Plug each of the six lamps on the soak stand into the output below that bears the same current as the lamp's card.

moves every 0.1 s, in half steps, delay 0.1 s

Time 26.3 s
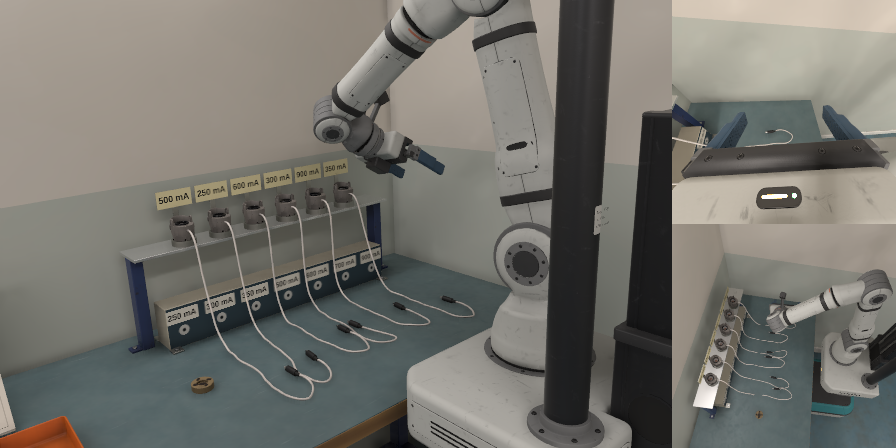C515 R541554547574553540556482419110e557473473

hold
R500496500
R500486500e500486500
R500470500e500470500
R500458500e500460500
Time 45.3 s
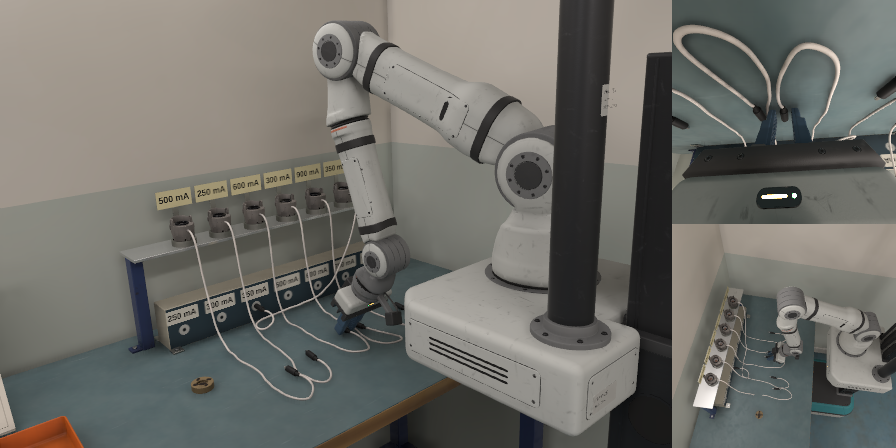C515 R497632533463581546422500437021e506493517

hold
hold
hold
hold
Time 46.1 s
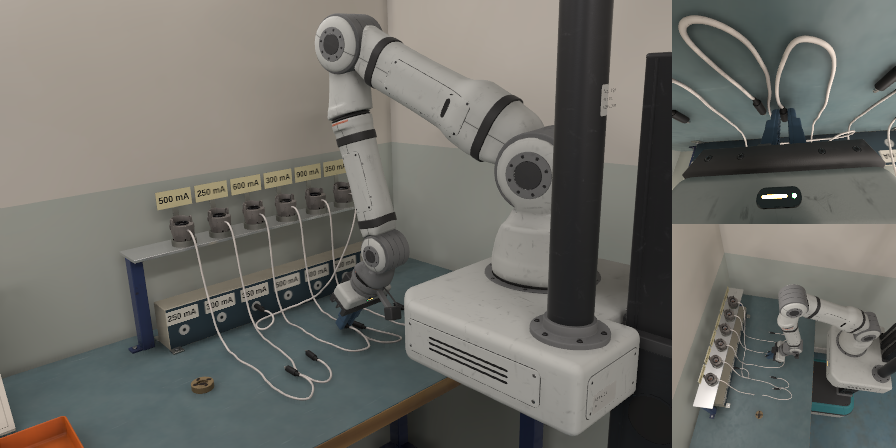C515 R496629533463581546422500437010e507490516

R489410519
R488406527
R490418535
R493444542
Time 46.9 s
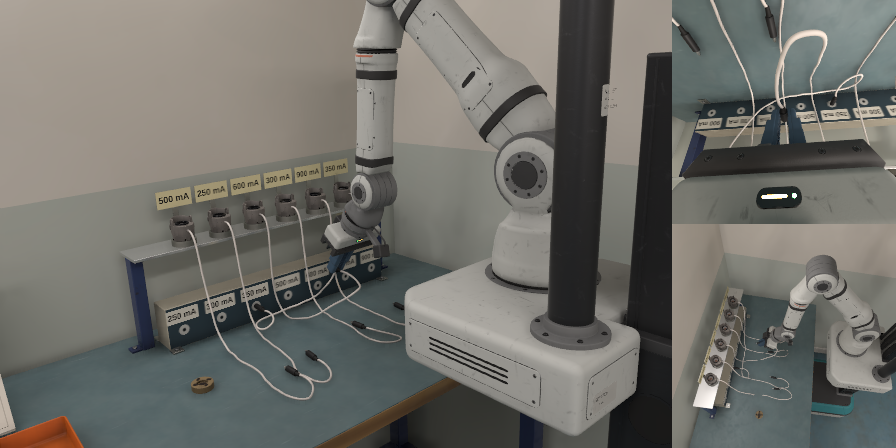C515 R493605550464581546422501438010e527466510

R498522558
R497524548500500502500
R493528544
R485536551
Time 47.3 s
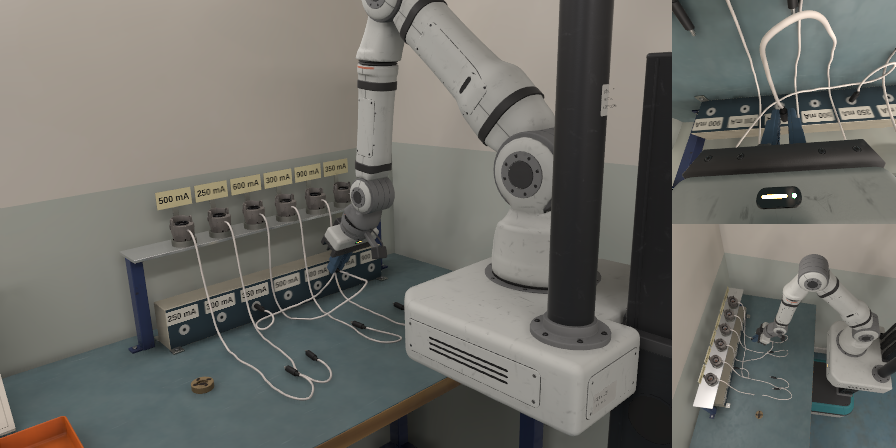C515 R493610562463581546422500438010e528472518

R479542555
R477534543
R484522525
R491508509
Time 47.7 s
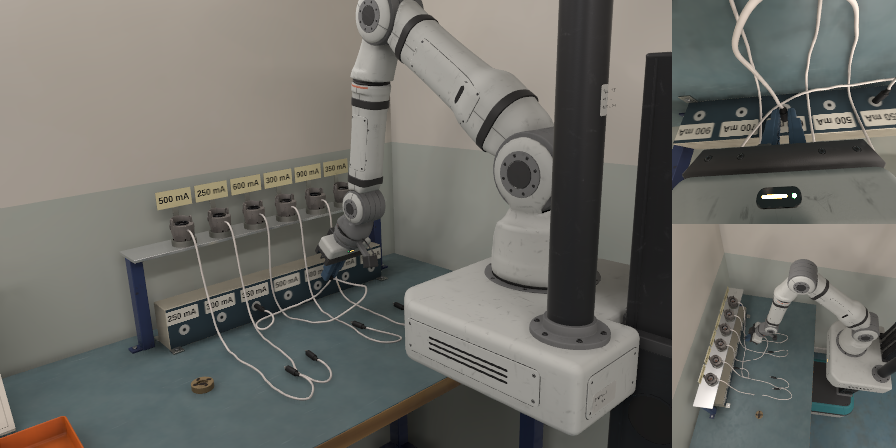C515 R488617571463581546422500438010e526479523

hold
hold
hold
R500504502
R498510504
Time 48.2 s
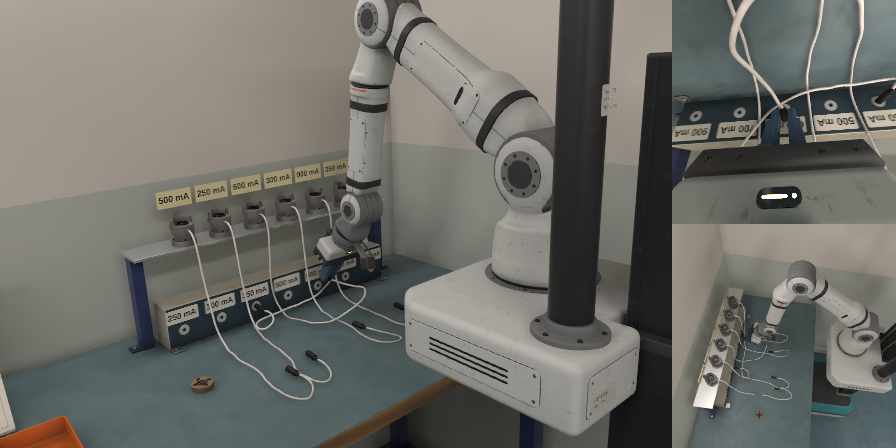C515 R488618571463581546422500438010e525481524

R496518504
R496522504
R498522504
R500522502
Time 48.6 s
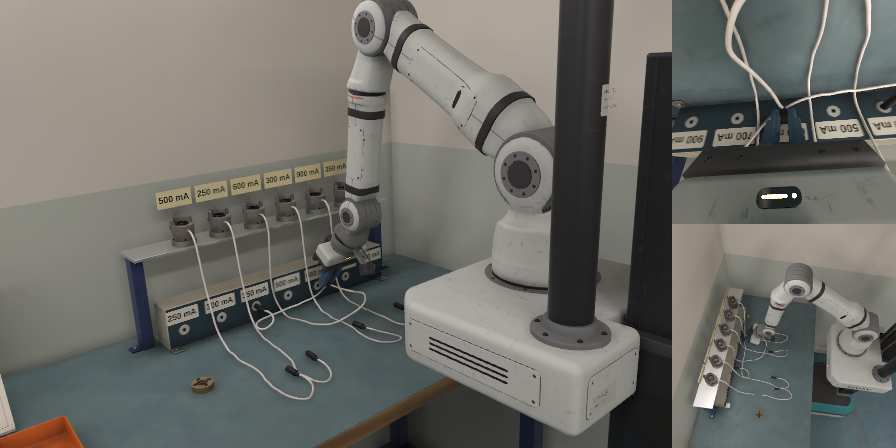C515 R487622572463581546422500438010e524484526

R500514502
R498508502
R496502504
R494500508
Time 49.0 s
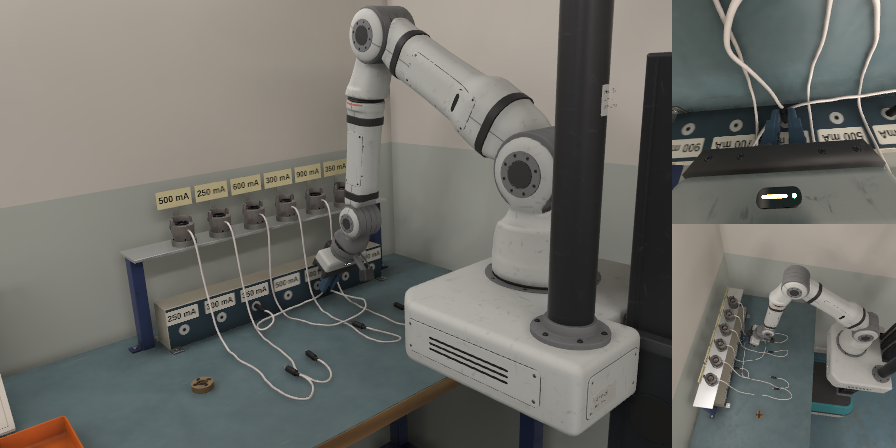C515 R487625573463581546422500438010e522487528

R489500513
R487500515
R485498519
R483498523
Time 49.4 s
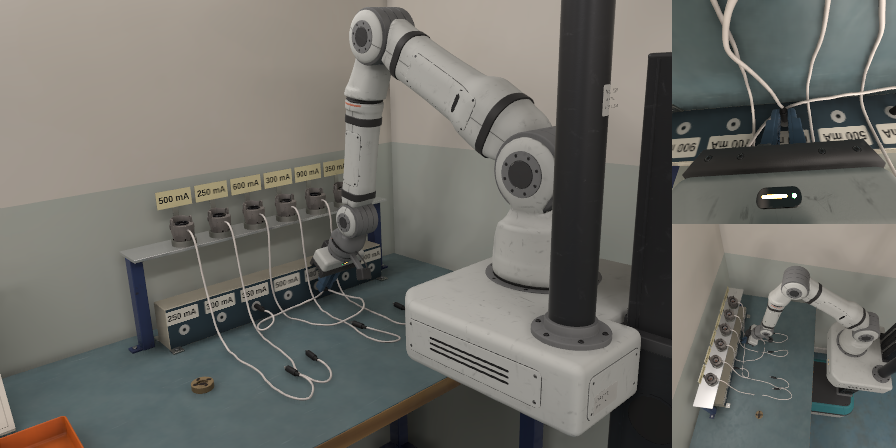C515 R485625575464582545422500438010e522488528

R483498523
hold
hold
R496498508
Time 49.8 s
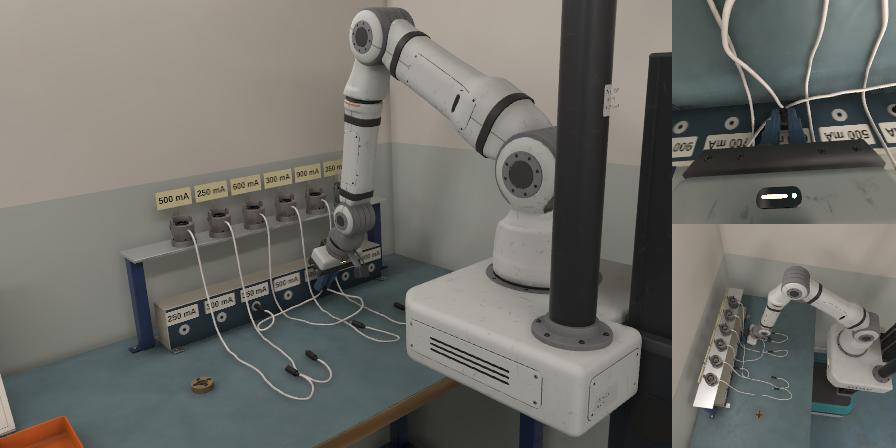C515 R485625575464582545422500438010e522488528

R502498498
hold
hold
hold
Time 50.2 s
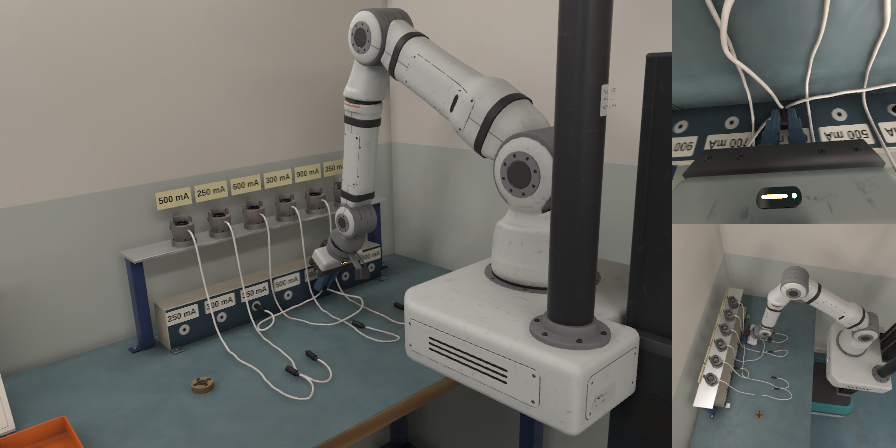C515 R485625575463581546422500438010e522488528

R502498498500500500516
hold
R502498498
hold
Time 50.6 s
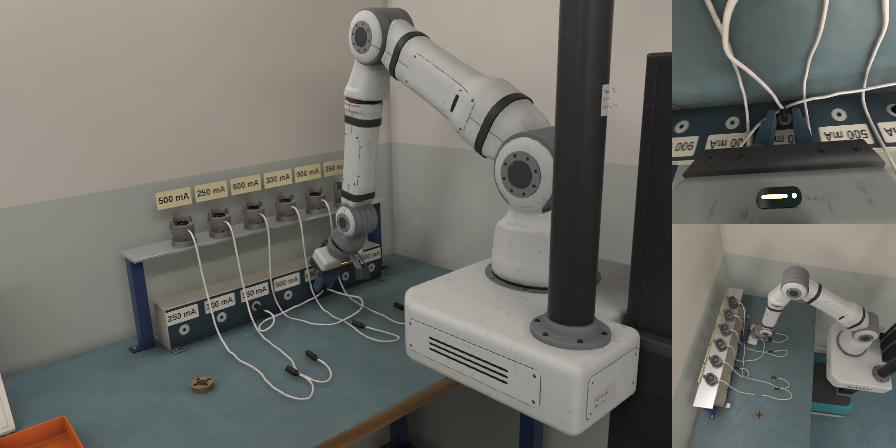C515 R485625575463581546422500438026e522488528

R504492496
R509478487
R518466471
R529460452
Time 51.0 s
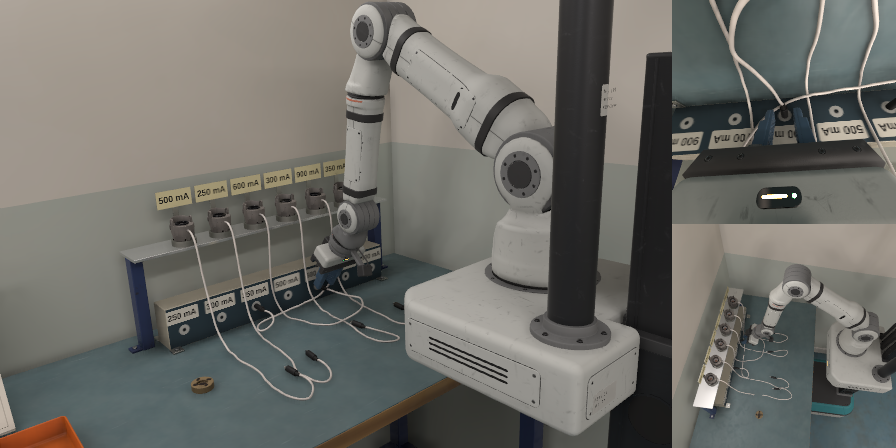C515 R487620572463580546422500438026e524483525

R538466434498498498500
R541484422498496498500
R541502414498496498500
R542512412498494498500
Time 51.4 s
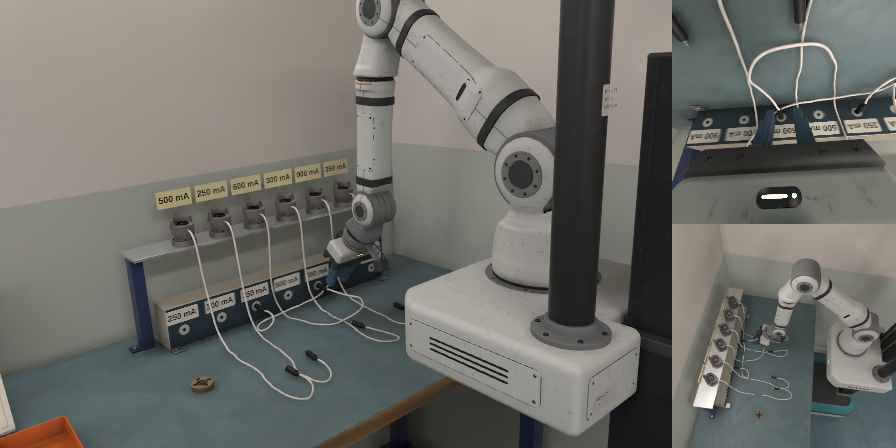C515 R495616558463581545423500436026e525477521

R539514414498494498500
R537514420498496498500
R530512434498496500500
R521508451498496500500
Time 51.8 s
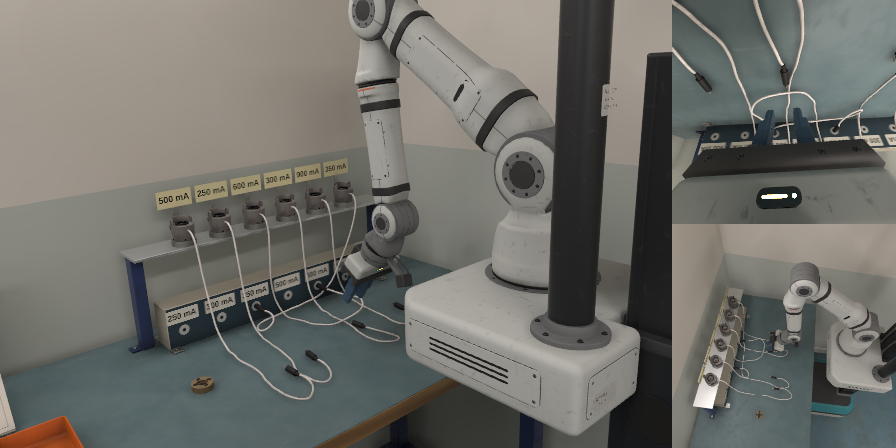C515 R503619540463582543425501434026e522477519

R514504473
R505502488
hold
hold
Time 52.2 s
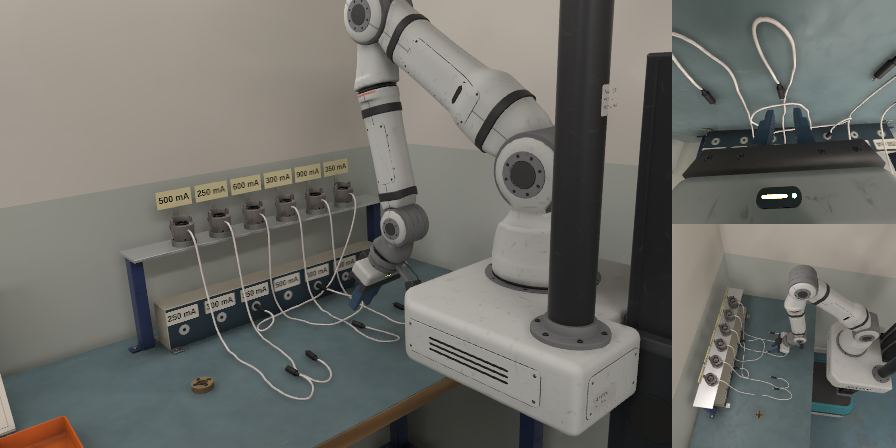C515 R505620535462583542426500433026e520479519

hold
R510512503502498502514
R520526505504496504500
R524542505504494504500
R520548503504494504500
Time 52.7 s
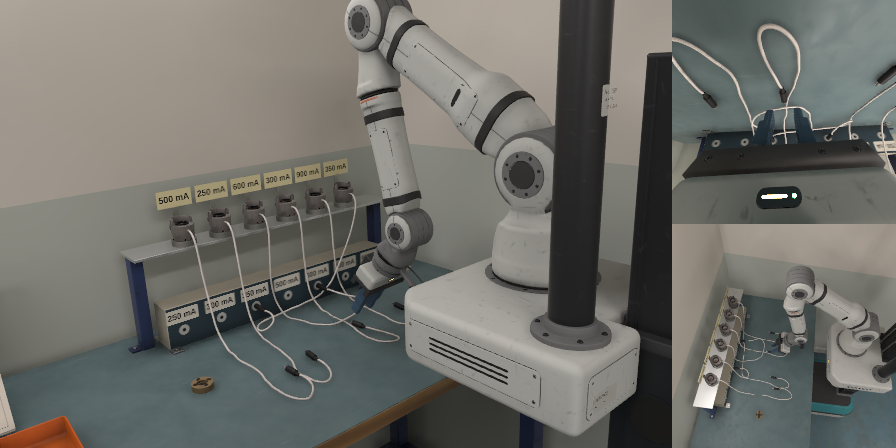C515 R507623535460581542427500432032e521483523

R512542503
R506528500
R500514498
R496504496
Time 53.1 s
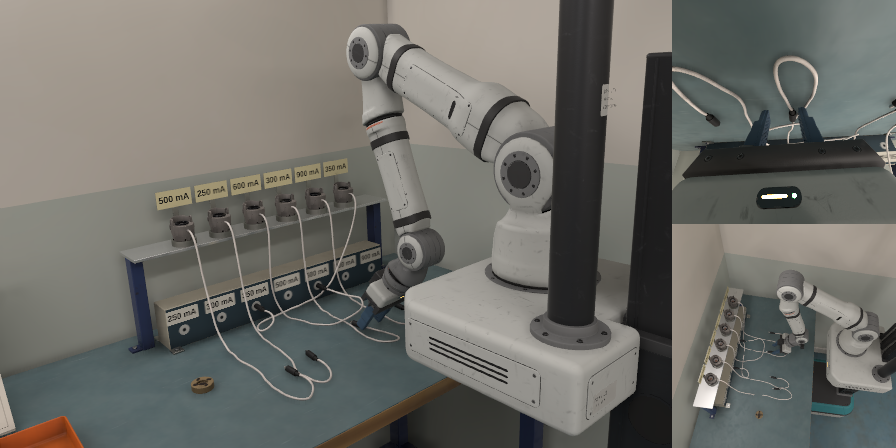C515 R510632536458580542429500430040e521495531

R491500491
R485498485
R483500481
R483500483
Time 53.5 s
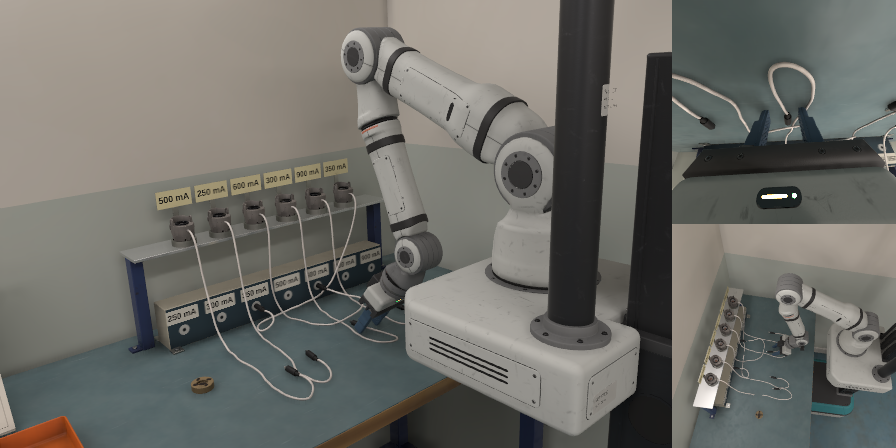C515 R508632534458580542429500430040e517496529

R491500489
R498500498
R507498508
R515498515
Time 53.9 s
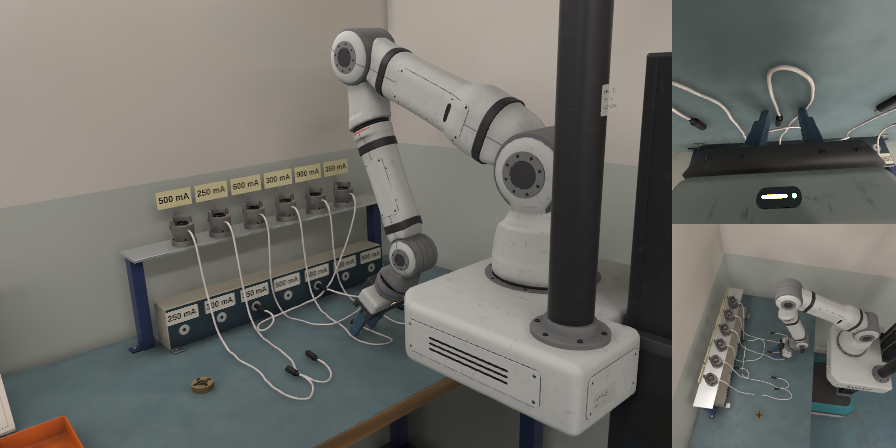C515 R506632532458580543429500430040e514496527

R513498513
hold
hold
hold
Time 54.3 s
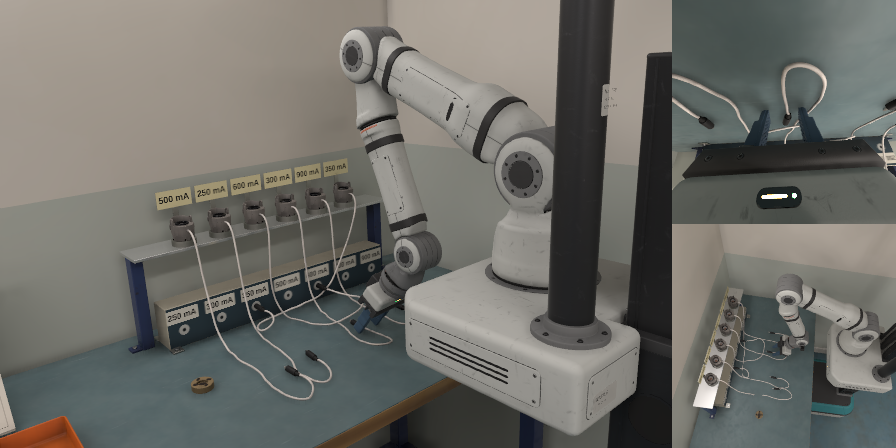C515 R508632534458580542429500430040e517495529

R494500502500512500483
R488500505502524500500
R486500505502526500500
R488500507500522500500
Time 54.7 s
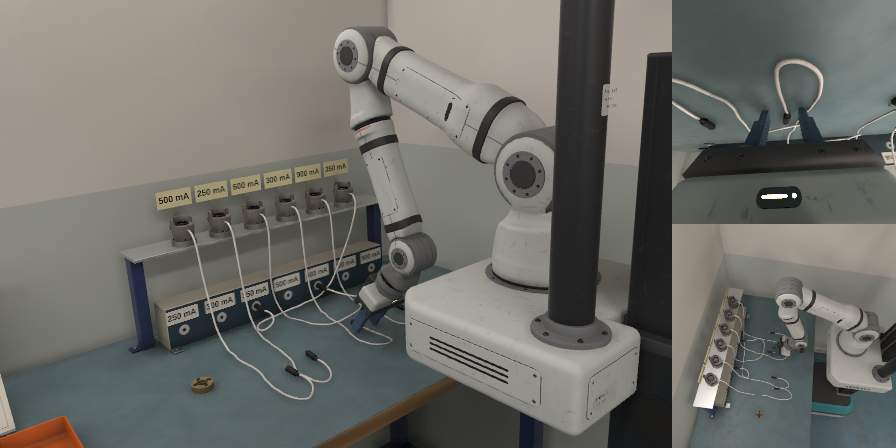C515 R507632535461580546423500436038e513495526

R489500513500514500500
R489502515
R493502510
hold
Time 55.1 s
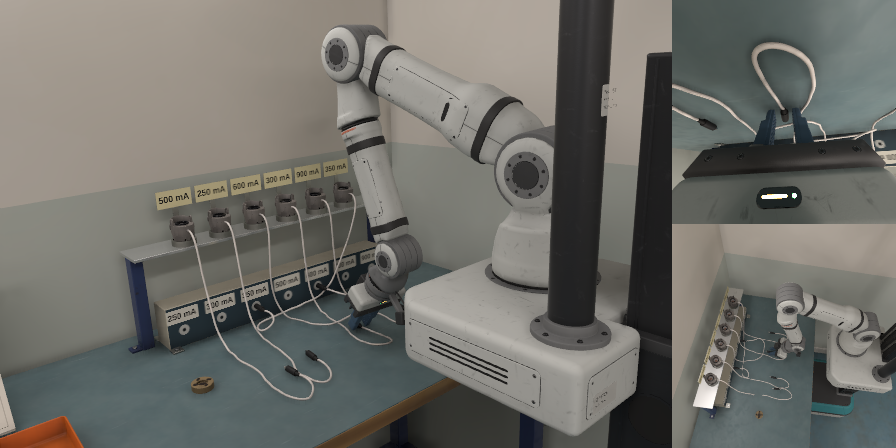C515 R504632537467580551417500445023e510495522

hold
hold
R500500500500500500477
hold
hold
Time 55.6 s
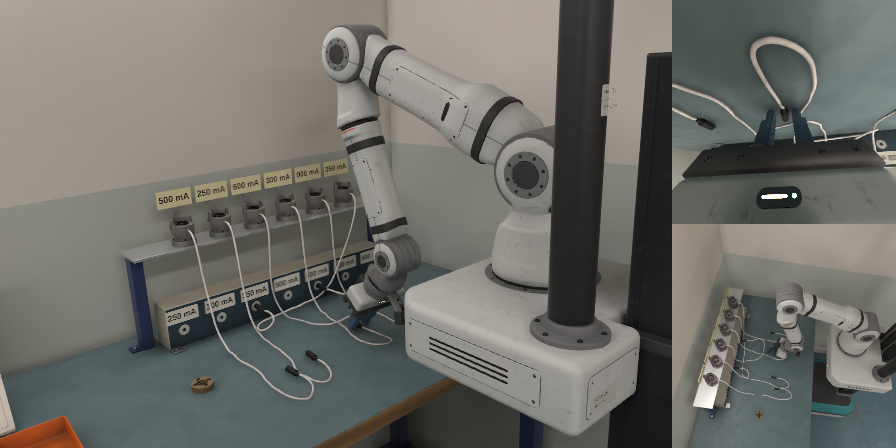C515 R504632537467580550417500445023e510495522

hold
hold
hold
R498490500
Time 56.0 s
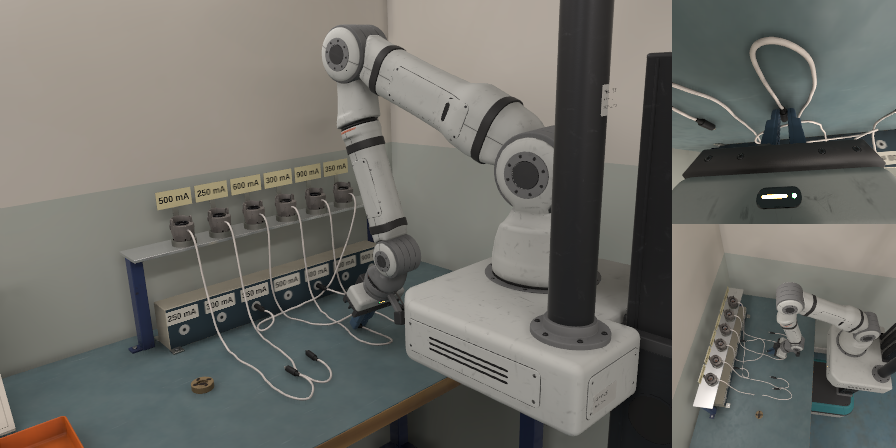C515 R504632537467580550417500445010e510495522

R496474498
R490454495
R478436495
R456438491
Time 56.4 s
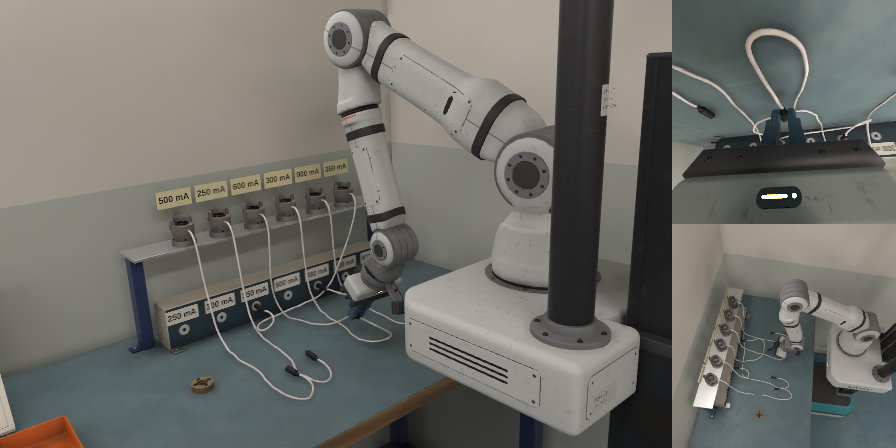C515 R501623537467580551417500445010e512484516

R433456486500498500500
R415476481500496500500
R407490480500494500500
R405498480500494500500
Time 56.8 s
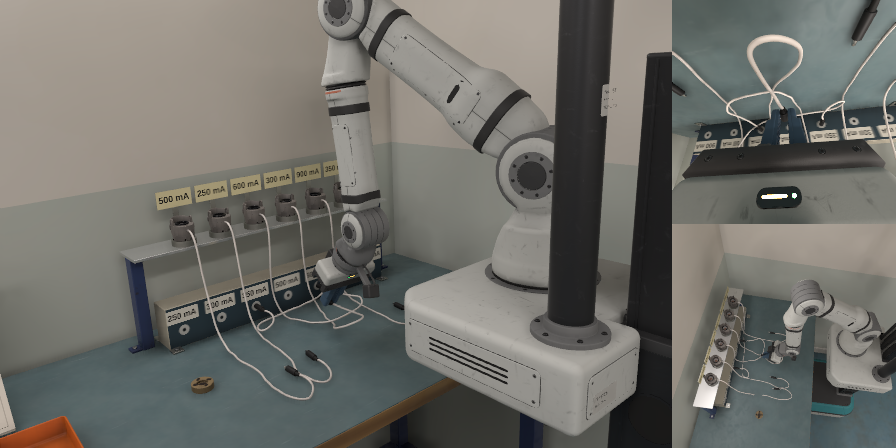C515 R487617533466580550418500443010e510477505

R403500480500496500500
R403500478500496500500
R403500478500494502500
R403502480
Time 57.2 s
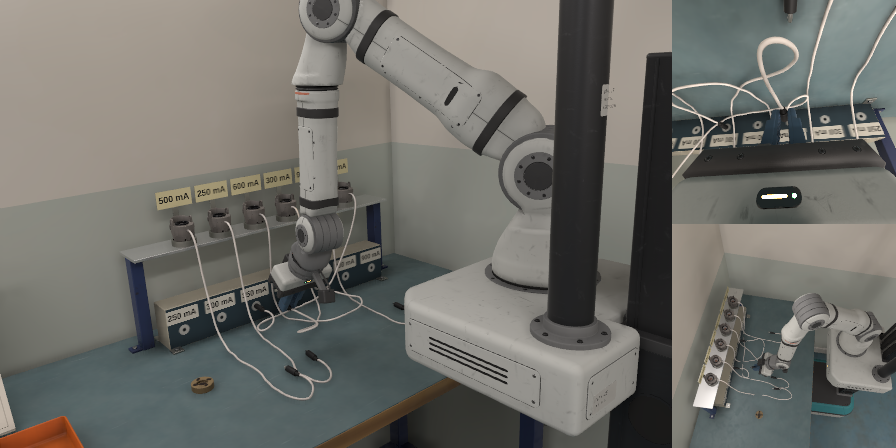C515 R465617529464580549420500441010e502478494

R405504484502496500500
R410514494502496500500
R423530511
R444536523
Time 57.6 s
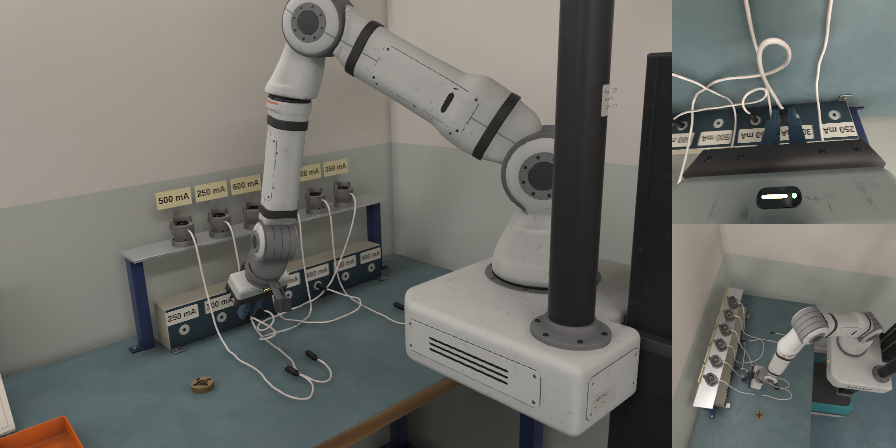C515 R445619526463579548421500439010e496483488

R467530522
R485518515
R496508508500498500500
hold
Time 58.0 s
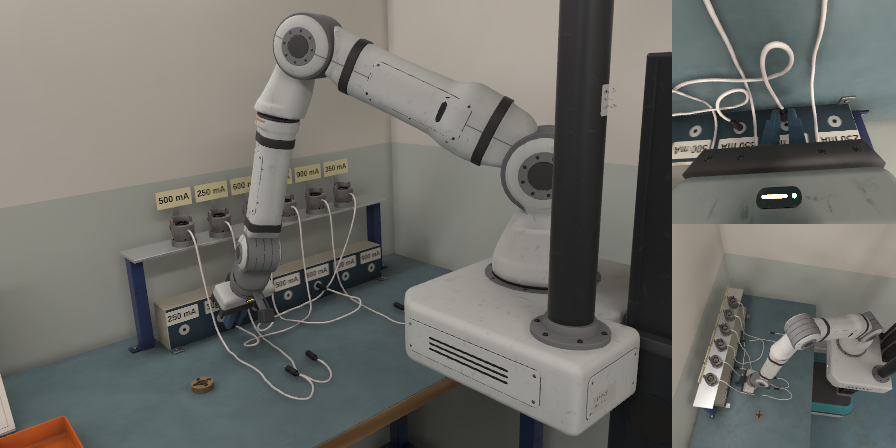C515 R439625531462579548421500438010e491491491

hold
hold
R494498506
R489496511
R487498515
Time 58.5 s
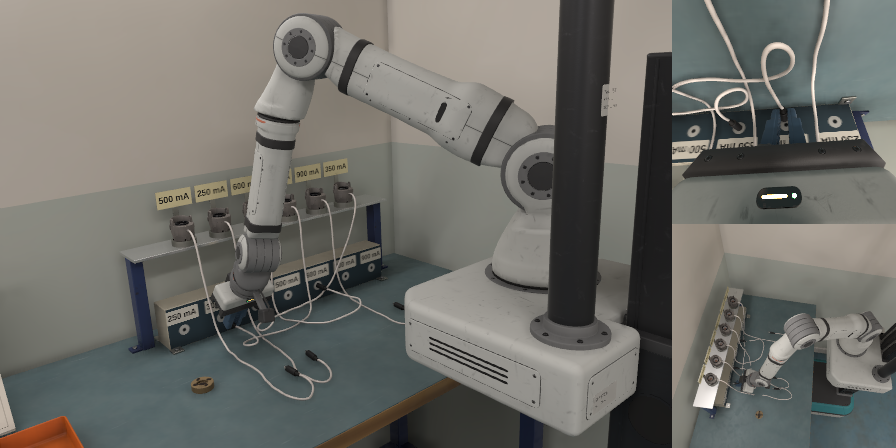C515 R438625531462579548422500438010e491492491

R487498515
R487498517
R487498517
R485498521
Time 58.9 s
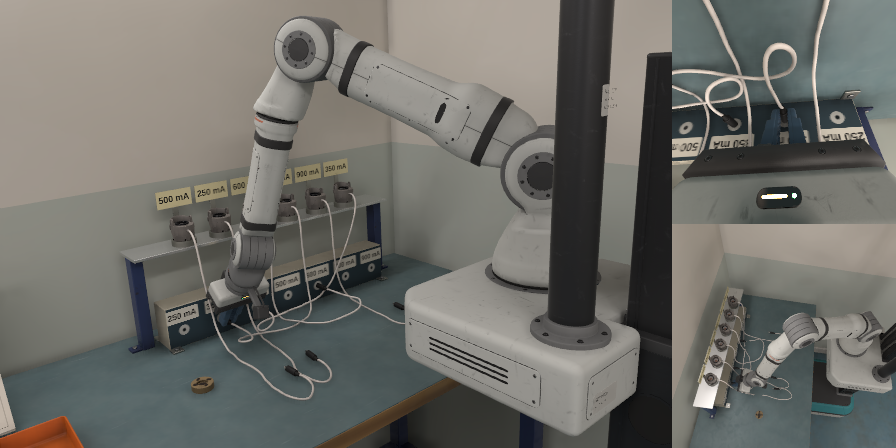C515 R436625534463580548422500438010e491493493

R480498525
hold
hold
R494498508
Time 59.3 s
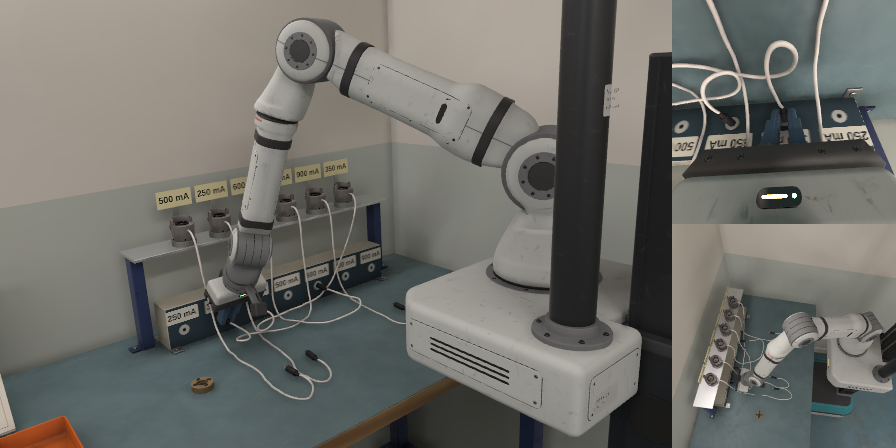C515 R435625535463581546422500437010e492493494

R500498500
R502498498
hold
hold
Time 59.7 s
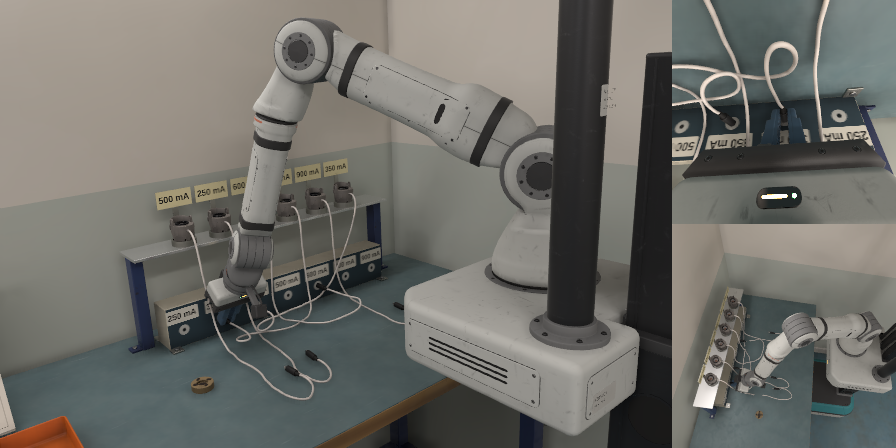C515 R435625535462579548422500438010e491493493

R502498498500500500516
hold
hold
hold
hold
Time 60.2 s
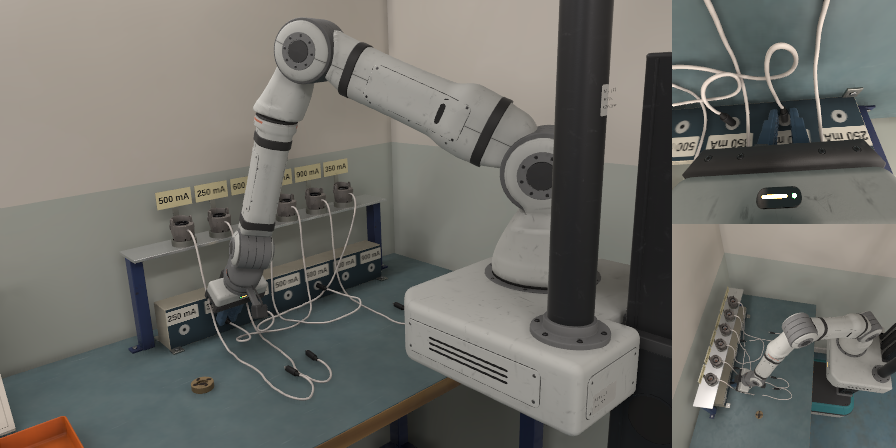C515 R435625535462579548422500438021e491493493

hold
R504492494
R511476487
R526462474
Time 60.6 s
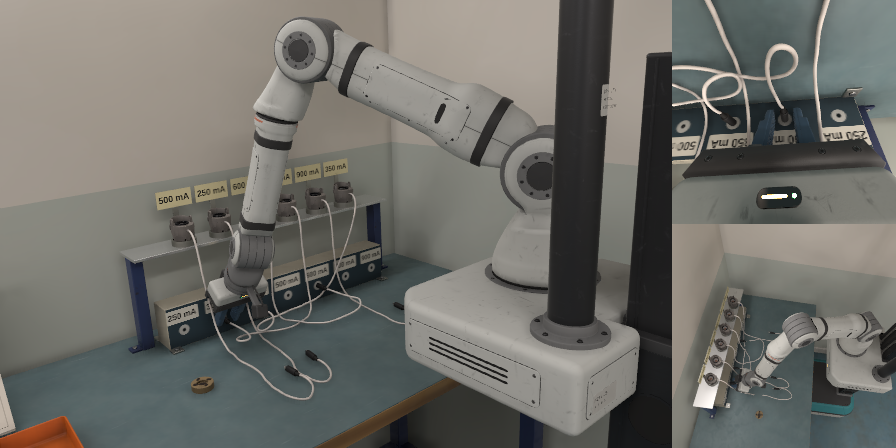C515 R435624535462579548422500438026e492492493

R547456459500502502500
R565466450502504502500
R577486447502506500500
R583502447502508500500
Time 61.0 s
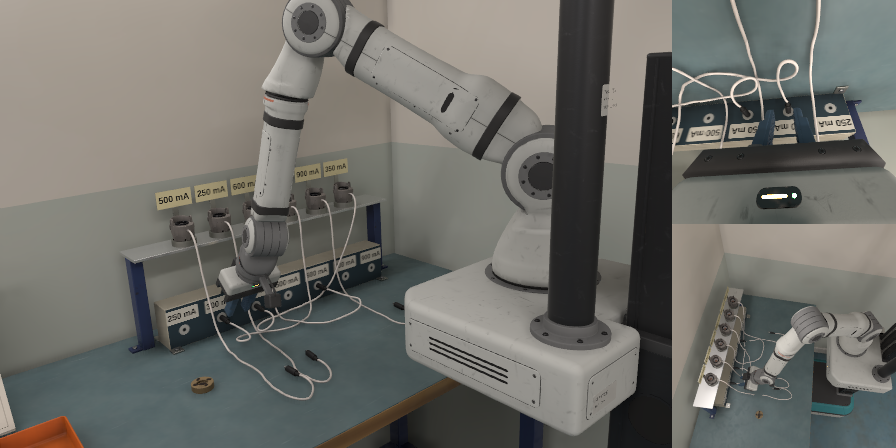C515 R447616525462579549421500439026e497481486

R585510447504508502500
R585512447504508502500
R585512447502508500500
R583512449502508500500
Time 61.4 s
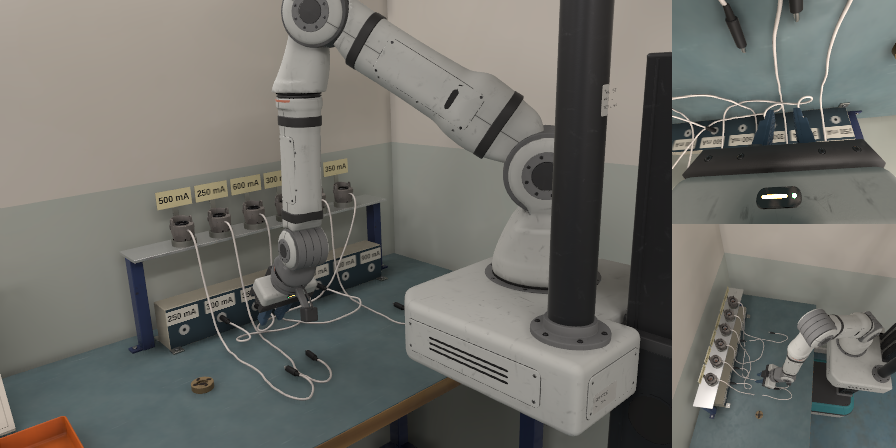C515 R463617515464577553418500443026e496480481

R581510451504508502500
R569510458
R548508471502504500500
R527504484
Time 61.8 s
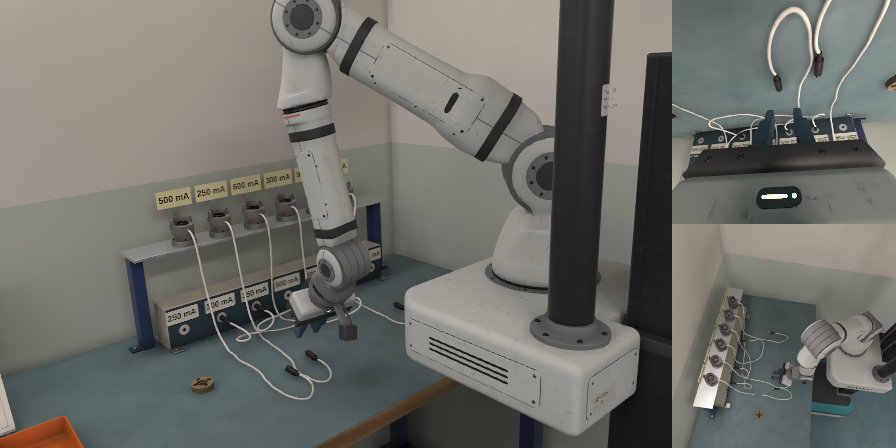C515 R480620504466576556415500448026e492483473

R510502493
R504500498
hold
hold
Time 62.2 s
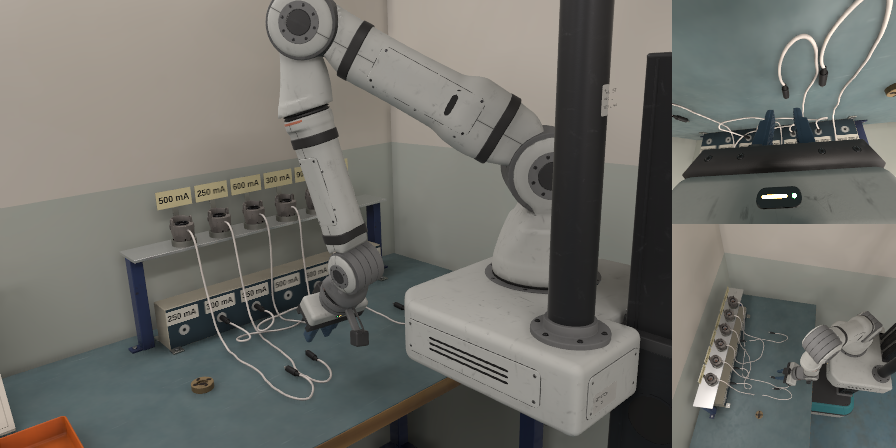C515 R484620502466575556414500449026e490484471

R496514504
R492530507500498500500
R489542509500496500500
R489546509500496500500
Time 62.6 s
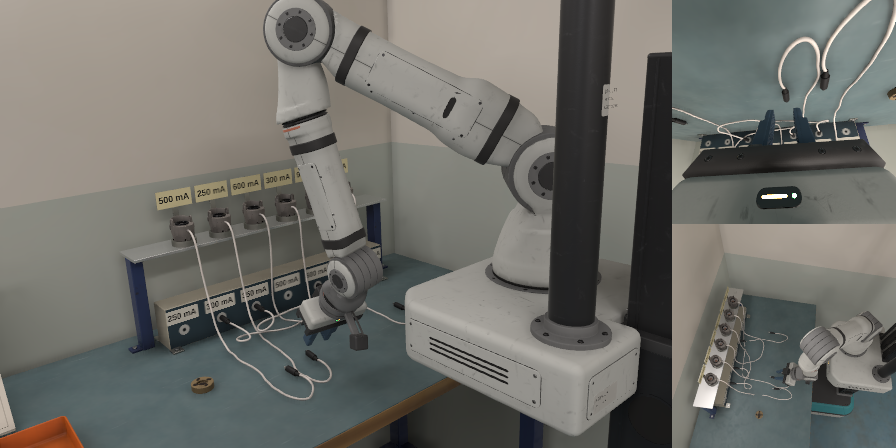C515 R483624503466575556414500448026e489487472

R494540508
R494526506500498500500
R496512502
hold
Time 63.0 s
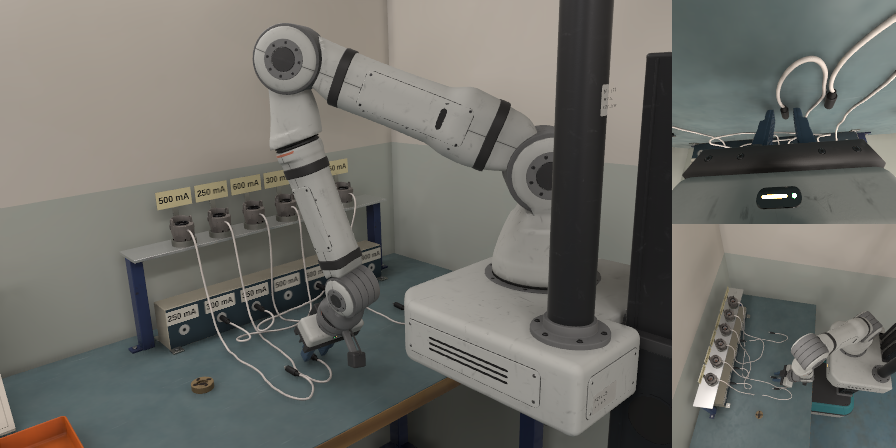C515 R481632505465575556416501446026e484496475

hold
R502500500500500500474
hold
hold
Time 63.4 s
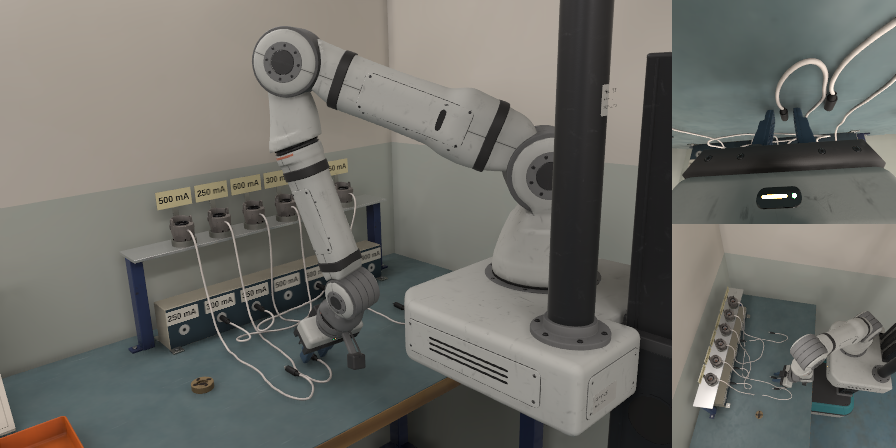C515 R481632505465575556416500446019e484497476

R500500500
hold
hold
R500498500
R496482506
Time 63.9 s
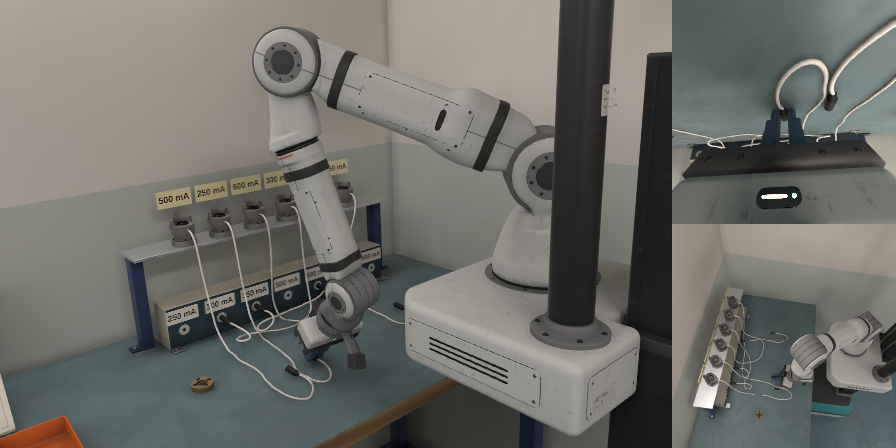C515 R481632505465575556416500446010e484497476

R491460511
R485436517
R479418523
R468410526
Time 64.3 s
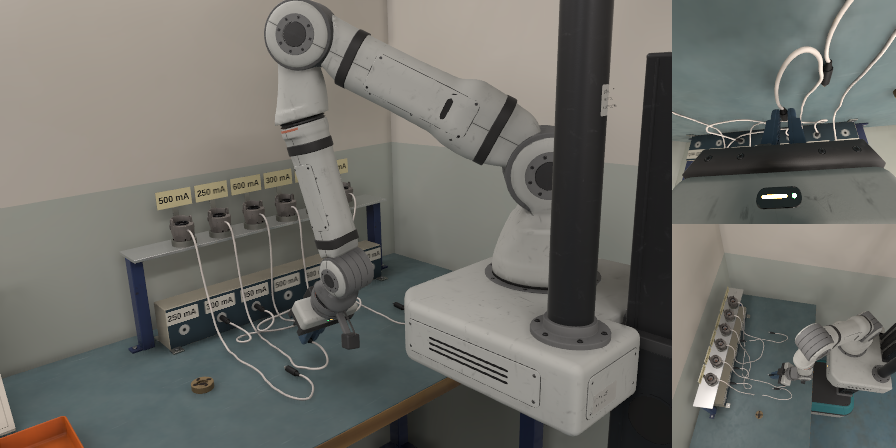C515 R479622507465575555416500446010e489488477

R456414525
R440434522500498500500
R431456518500494500500
R437478510
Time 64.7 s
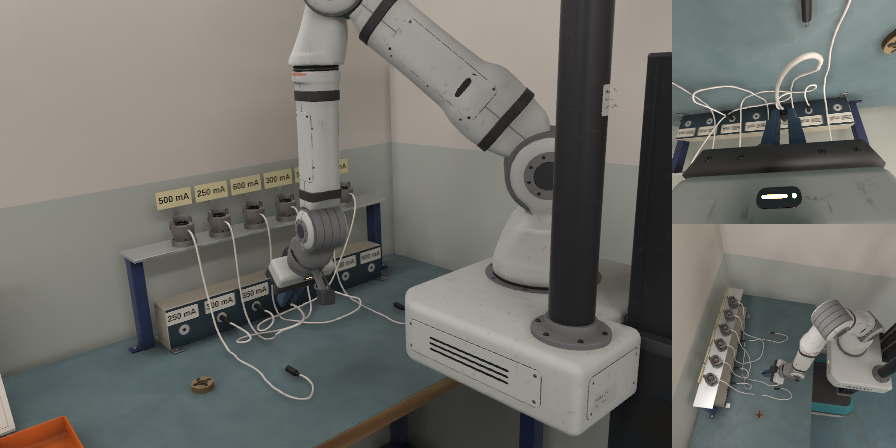C515 R468606512464576555416500445010e503470477

R450492505500496502500
R442502502500496502500
R428510503502496500500
R414520499502494500500
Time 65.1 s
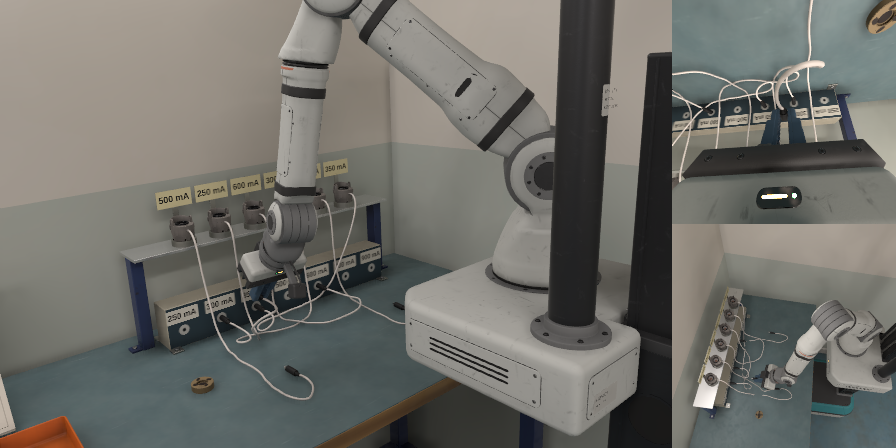C515 R454604514462575554418500443010e503470476

R406532494500494502500
R408544492500494502500
R414554495500494500500
R424560505
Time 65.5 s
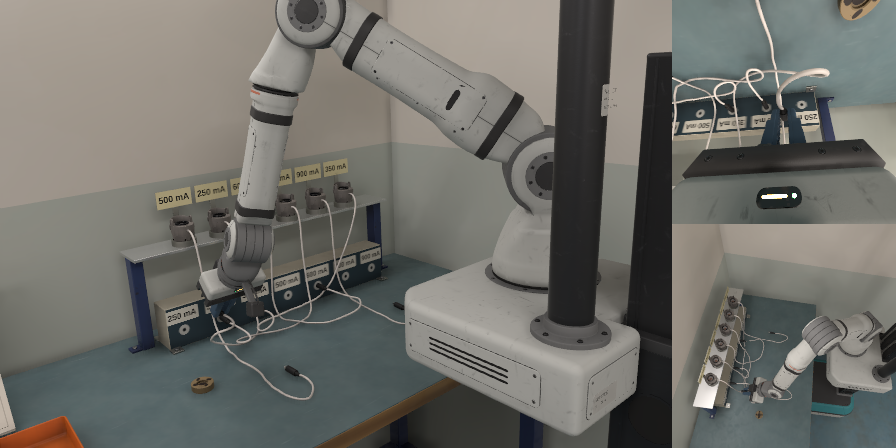C515 R435612513460575553421500439010e494480475

R437560518500498502500
R458548525500498502500
R477532523
R491516511
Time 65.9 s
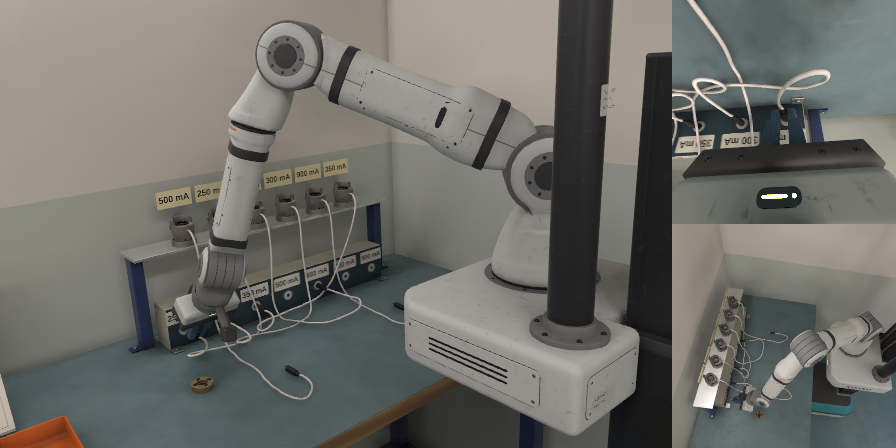C515 R423624517459575552421500438010e486495477

hold
hold
hold
R494498508
R489496513
